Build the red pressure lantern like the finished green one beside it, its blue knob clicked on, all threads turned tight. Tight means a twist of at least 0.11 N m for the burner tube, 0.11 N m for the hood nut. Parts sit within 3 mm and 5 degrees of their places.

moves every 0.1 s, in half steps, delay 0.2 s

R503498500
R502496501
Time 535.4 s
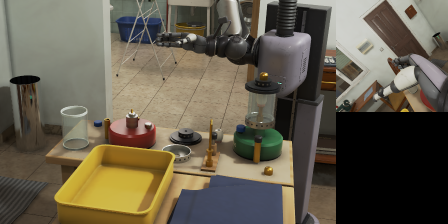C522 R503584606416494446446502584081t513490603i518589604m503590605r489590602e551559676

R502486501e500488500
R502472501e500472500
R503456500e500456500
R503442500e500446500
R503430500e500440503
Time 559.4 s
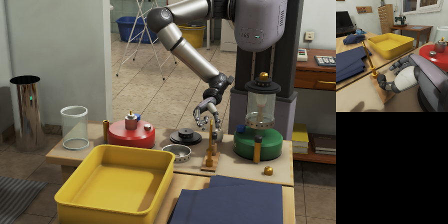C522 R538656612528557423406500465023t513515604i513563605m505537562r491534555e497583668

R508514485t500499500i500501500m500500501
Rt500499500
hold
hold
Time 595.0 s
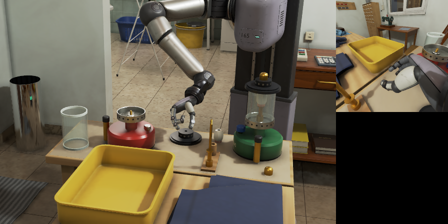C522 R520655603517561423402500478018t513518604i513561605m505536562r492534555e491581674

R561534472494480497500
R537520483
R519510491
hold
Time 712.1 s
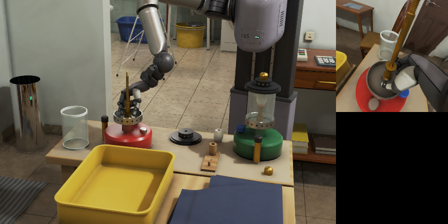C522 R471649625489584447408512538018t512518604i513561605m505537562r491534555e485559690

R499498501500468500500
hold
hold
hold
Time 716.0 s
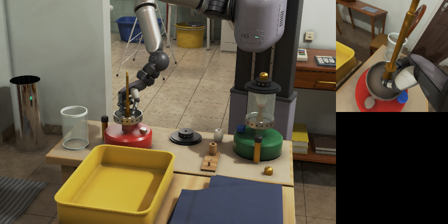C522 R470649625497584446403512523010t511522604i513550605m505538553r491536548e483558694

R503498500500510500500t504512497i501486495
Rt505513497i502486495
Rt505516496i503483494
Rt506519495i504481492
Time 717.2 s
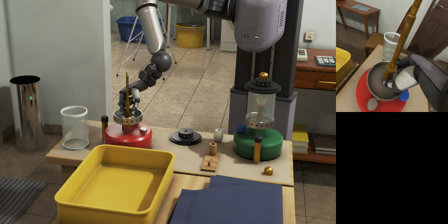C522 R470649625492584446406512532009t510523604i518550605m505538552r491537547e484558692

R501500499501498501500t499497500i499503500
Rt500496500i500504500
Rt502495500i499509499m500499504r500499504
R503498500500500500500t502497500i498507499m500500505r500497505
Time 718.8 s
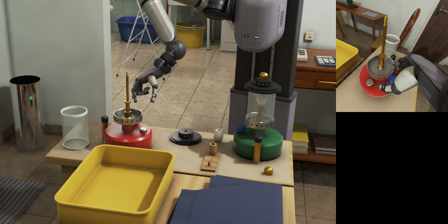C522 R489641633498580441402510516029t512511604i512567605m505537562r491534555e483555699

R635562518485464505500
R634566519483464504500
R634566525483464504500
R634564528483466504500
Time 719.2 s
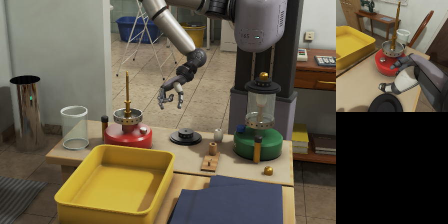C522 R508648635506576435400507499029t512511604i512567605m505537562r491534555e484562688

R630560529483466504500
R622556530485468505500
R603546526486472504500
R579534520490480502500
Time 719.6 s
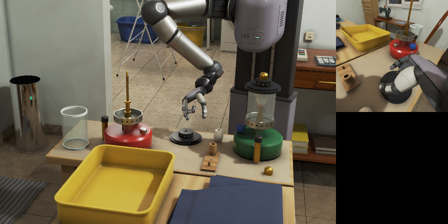C522 R532660639519570431403503477029t512511604i512567605m505537562r491534555e495583670

R550520513494488500500
R526510507497494500500
hold
hold
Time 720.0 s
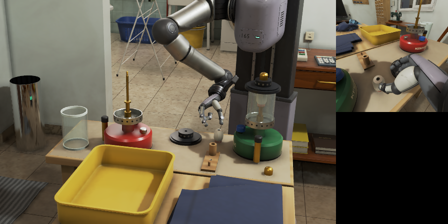C522 R544665642525566430406500467029t512511604i512567605m505537562r491534555e501592666

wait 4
R500500500
hold
hold
R502510491t501504500i501497500
R506520484t501505500i501496500m500500498r500500498
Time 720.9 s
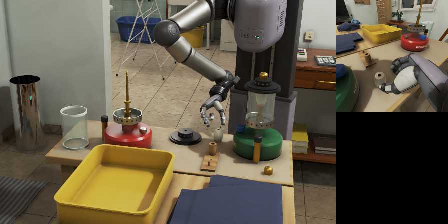C522 R545665642526566429406500466029t512511604i512567605m505537562r491534555e501593665

R509528478t500503500i500498500m501500500r501500500
R510530477t500499500i500501500m500500501r500500501
R509528478m500500501r500500501
R508526483
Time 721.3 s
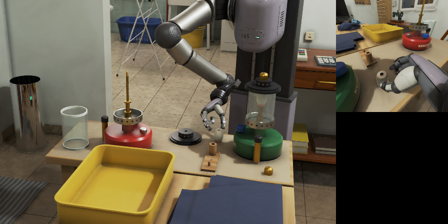C522 R545668640526566429406500466024t513514604i513564605m505537561r492534555e503594665

R506516487
hold
hold
hold
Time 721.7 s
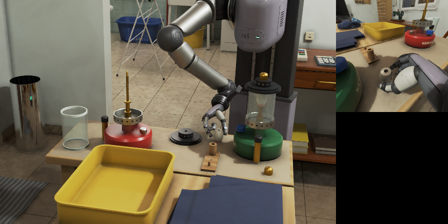C522 R546672637526566429406500466026t513513604i513566605m505537562r492534555e505597664

hold
Rt500505500i499496500
hold
Rt500505500i500496500
Rt500504500i500496500
Rt500504500
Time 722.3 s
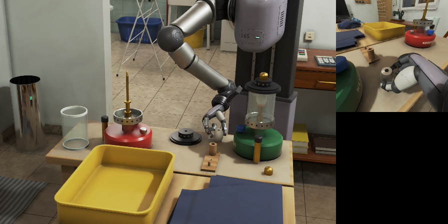C522 R547673637526566429406500466020t513517604i512562605m505537562r492534555e505597664

Rt500504500i500497500
Rt500501500i500499500
Rt500503500i500496500m500500498r500500498
Rm500500497
Rt500504499i501495499r500500497
Rt500505499i501495499m500500498
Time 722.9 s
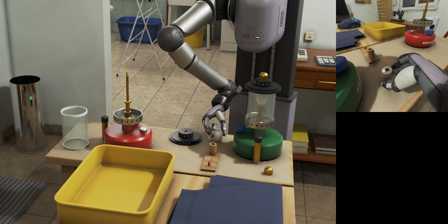C522 R547672637526566429406500466017t513519605i512561605m505537562r492534555e505597664

Rm500500498r500500498
hold
hold
R500480500
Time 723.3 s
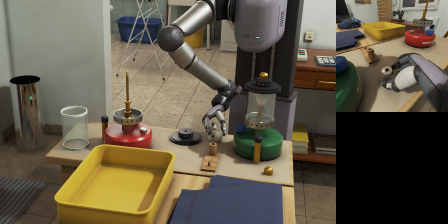C522 R546673637526566429406500466016t512519605i513559605m505537558r492534552e505597664

R494458497
R477430487501504501500
R456412474501510501500
R436402461500514500500
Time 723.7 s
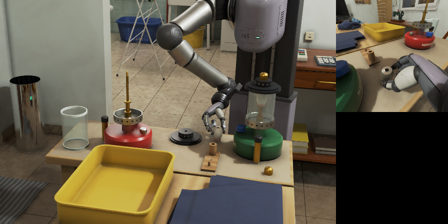C522 R545667636525566430406500466016t512519605i513559605m505537558r492534551e503592664

R421400453500518500500
R414398449500520500500
R410398448500522500500
R411398446500522500500e455402576
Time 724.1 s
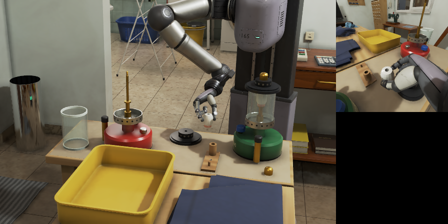C522 R535654630520567428404500473016t512519605i513559605m505537558r492534551e496580668

R410398448499522501500
R409396455499522501500
R408394465499522501500
R406392482500522500500t501505499
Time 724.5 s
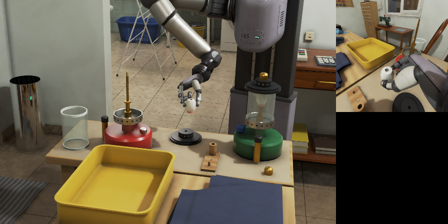C522 R518636621510567426401499486016t512519605i513559605m505537558r492534551e488560682

R404392496500522500500
R397398509500520500500
R390406517500520500500
R384416521500522500500e484498615
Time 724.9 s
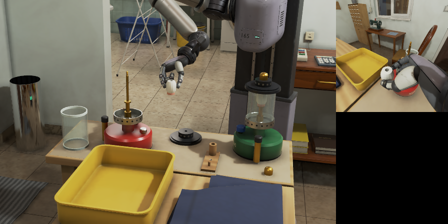C522 R501619619501567426400499498016t513519604i513560605m505537558r492534551e485550699

R382424523500522500500e487510607
R382434523500520500500
R391446522500518500500
R417476517499514501500
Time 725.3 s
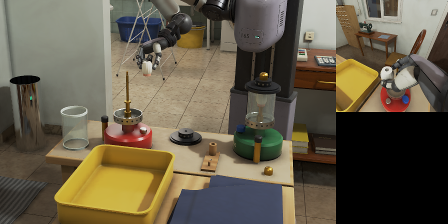C522 R482606623492567426400500510016t513519604i513560605m505537558r492534551e482550716

R448506510499510501500
R475518504
hold
R499506501500502500500
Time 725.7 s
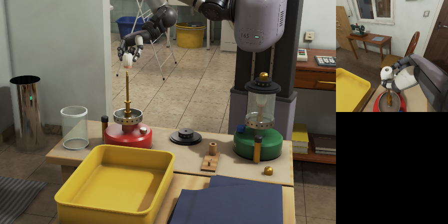C522 R471604625488566426401500516016t513519604i513560605m505537558r492534551e482553722

R501500501
hold
hold
hold
hold
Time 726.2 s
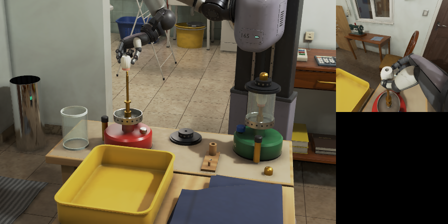C522 R470605625487566426401500517016t513519604i513560605m505537558r492534551e482553722

R504498498
R504496498
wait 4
R503508500
R503518500
R503526500
R503526500
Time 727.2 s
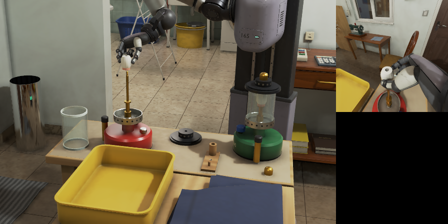C522 R470606625487566426401500517016t513519604i513560605m505537558r492534551e482553721

R503524500
R503524500
R503534500
R503542500t502505499
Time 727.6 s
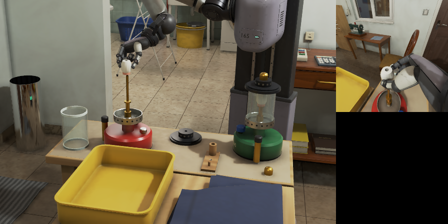C522 R471609625487566426401500517016t513519604i513560605m505537558r492534551e481554720

R503558500
R503566500
R503574500
R501574499
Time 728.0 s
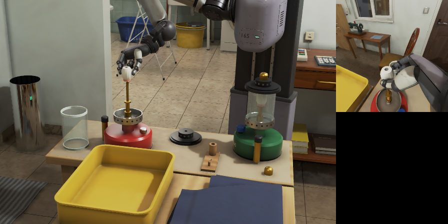C522 R471617625487566426401500517016t514519604i513559605m505537558r492534551e481556716

R501568499
R501556499
R500536500
hold
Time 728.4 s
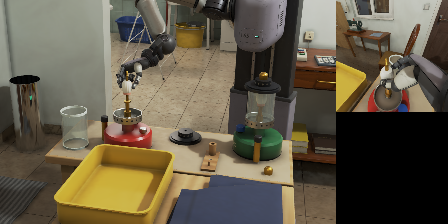C522 R471629625487566426401500517016t514519604i513559605m505537558r492534551e480559710

Rt499505499
hold
hold
R503500500
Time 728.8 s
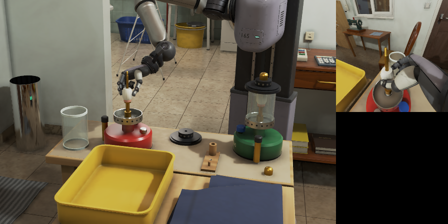C522 R471632625487566426401500517016t513519604i513559605m505537558r492534551e480560709

hold
Rt500504500i500499500r500501499
Rt499492502i500513500m499502511r500500504
Rt499473499i500531496m498519532r499503523
Rt500457489i504542489m498554537r498533545
Rt500462486i504534487m499566522r496570534
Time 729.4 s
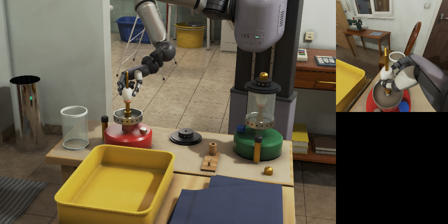C522 R471632625487566426401500517023t513515606i513566605m505537564r492534554e480560709

Rt500475487m500551504r499574511
Rt500488491i502511492
Ri501506496m500513495r501518491
Rt500497497
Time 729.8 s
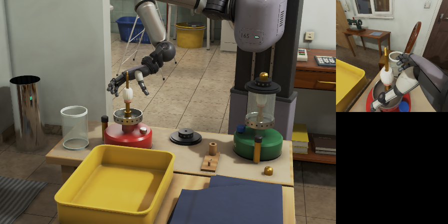C522 R471632625487566426401500517081t512474594i516604594m503598596r488593596e480560709

R503490506t500505504i501492507m500494506r500491508
R504474517t500511509i500488509m500489509r500489509
R497464536500502500500t500511508i500489508r500489508
R481458556500506500500e499516591
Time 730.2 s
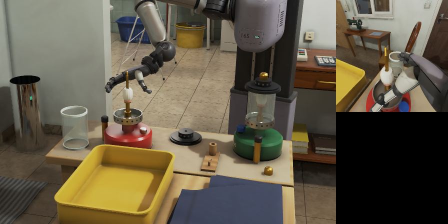C522 R471632625487566426401500517081t513472592i518606593m503605595r489606592e480560710

R462480571500514500500t500499499i500499500m500500499e499534599
R441516576500522500500t500500499i500497501m500498500
R418544561501528499500t500498499i500499501m500499501
R394552531501532499500t500502501m500499501
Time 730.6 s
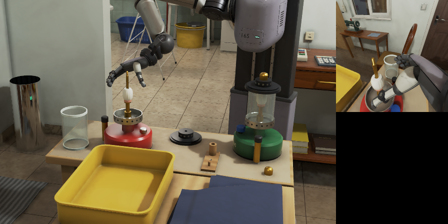C522 R468627633485567427402500520081t513480598i517598599m503598600r490598597e479561721

R381548503501532501500t500502501
R376538482501532501500t500509504i500496502m500497501
R390530476500528500500t500501500i500499500m499500500
R411520476500522500500t500499500i500501500m500501500
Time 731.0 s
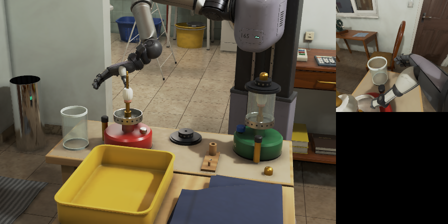C522 R449635639472567431407500538081t513481598i517597600m503597601r490598597e479564719

R438512482500516500500
R466506490
hold
hold
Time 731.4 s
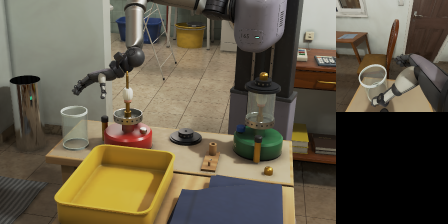C522 R435639636464567435412500548081t513482599i517597600m503598601r490598597e479564710

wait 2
R503498500
hold
R500504494t500501500i500499500m500499500r500499501
R495514485
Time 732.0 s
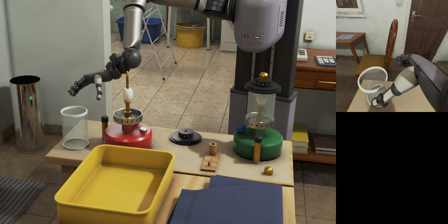C522 R434639636464567436413500549081t513481599i517597600m503598601r490598597e479564709

R487524475
R483532468
R481534464499500501500
R483534465
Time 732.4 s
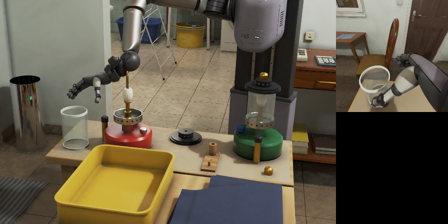C522 R432642633463567436413500549081t513483599i517596600m503597601r490597598e479565704

R486530468
R487526472
R487524475
R489524476
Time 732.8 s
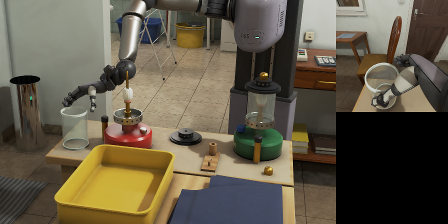C522 R429648627463567435413500549081t512483599i517596600m503597601r490597598e481569696

R491518481
hold
hold
hold
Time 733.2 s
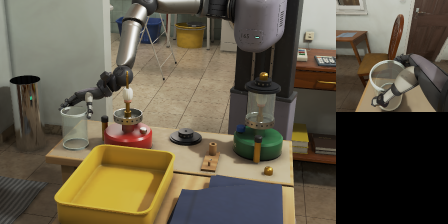C522 R427651624463567435413500549081t512483599i517596600m503597601r490597598e482572692

hold
hold
hold
hold
R503498503
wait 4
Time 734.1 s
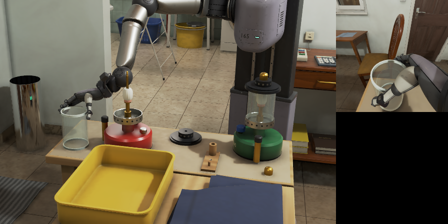C522 R427651624463567435413500549081t512483599i517596600m503597601r490597598e482572692

Rt500504503i500495503m500496503r500495503
hold
Ri500495503m500495503r500494503
Rt500507503i500494503m500494502r500494502
Rt500502501i500499500m500494501r500494501
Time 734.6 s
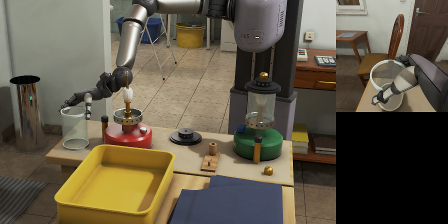C522 R427651624463567435413500549081t512485601i517593602m503594603r490593601e482572692

Rm500495501
Rm500494500r500495500
Rt500506502i500498501m500498500
Rt500512503i500495502m500497500r500498500
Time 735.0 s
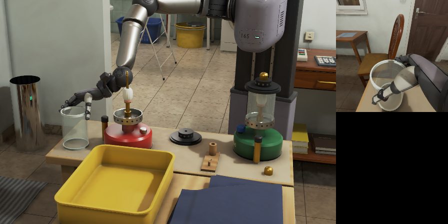C522 R427651624463567435413500549081t512486602i518592603m504587605r490585602e482572692

Rt500518505i500491503m500496501r500498501
Rt500518504i500490503m500494501r500497501
Rr500496501
R500500500t499516503m500493501r500497501
Rr500496501
Rt499514503
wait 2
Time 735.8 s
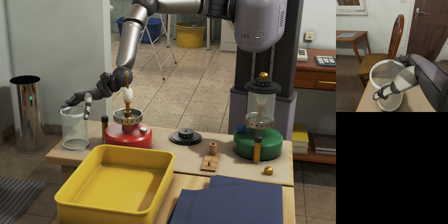C522 R427651624463567435413500549081t513491604i518590603m503587605r490585603e482572692

R501478501
R503454500t499515503r500498500
R511418497500496500500
R522390493500492500500
R535370494500488500500i499493502m501493501r501496501e493436564
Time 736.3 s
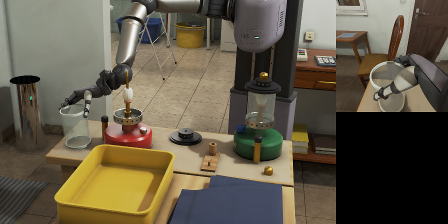C522 R427648624463567436413500549081t512492604i518589604m503587605r489585602e482571693

R544360496500486500500
R551358500500484500500
R556356507500482500500
R560358511500482500500
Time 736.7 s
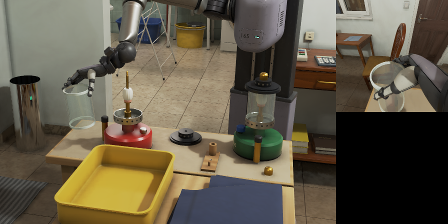C522 R432628623467567433410500544081t512492604i518589604m503587606r489585603e481561702

R563360517500482500500
R567364518500482500500
R572366516500482500500
R584374509500482500500e511486559
